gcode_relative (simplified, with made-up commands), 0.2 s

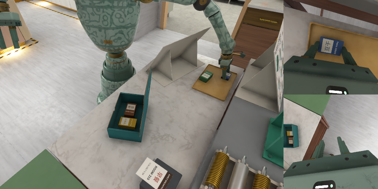R 583 -271 372, 41 6 -91, 15 -99 0, 42. L 218 797 24, 15 27 -95, 87 -50 0, 72. Base. Camera 1132 322 702, -70 -7 -71, -10 99 0

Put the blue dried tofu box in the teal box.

T2 G91 G1 X-0.5 Y-0.9 Z29.3 A0.0 B0.0 C0.0 S68.4
